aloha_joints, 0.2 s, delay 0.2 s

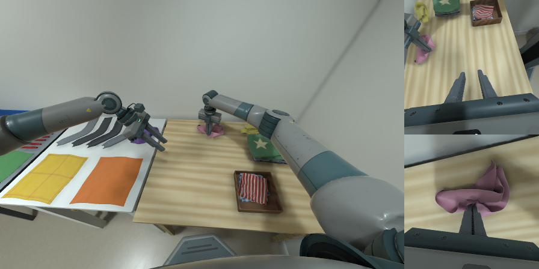R joints 71 15 -79 58 71 -85 72, 744 -123 17, 0 0 -100, -50 -87 0, 3. L joints 81 49 -85 112 -76 66 -40, 539 127 180, -9 -52 -85, -99 14 2, 36. Torso joints 734. Base. Camera 136 -8 659, 68 -8 -73, -11 -99 0
[1.406, 0.859, -1.478, 1.949, -1.324, 1.148, -0.701, 0.28, 1.234, 0.270, -1.370, 1.017, 1.238, -1.488, 1.253, 0.02, 0.734, 0.000, 0.000, 0.000]

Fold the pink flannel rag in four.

[1.406, 0.859, -1.478, 1.950, -1.324, 1.147, -0.700, 0.28, 1.272, 0.296, -1.355, 1.095, 1.258, -1.550, 1.228, 0.03, 0.735, 0.000, 0.000, 0.001]
